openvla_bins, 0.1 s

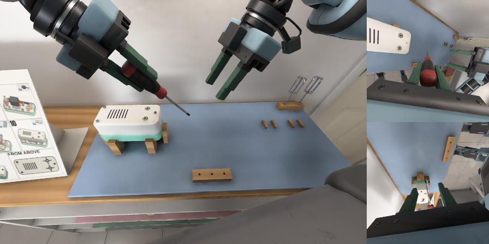R 76 -82 324, -43 69 58, 26 71 -65, 52. L -78 -85 282, 60 40 69, 79 -43 -43, 30. Base. Head -15 48. Camera 428, 0 -67 -74

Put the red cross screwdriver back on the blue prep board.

114 129 122 124 117 138 120 133 137 134 124 129 119 41 128 128 128 128 128
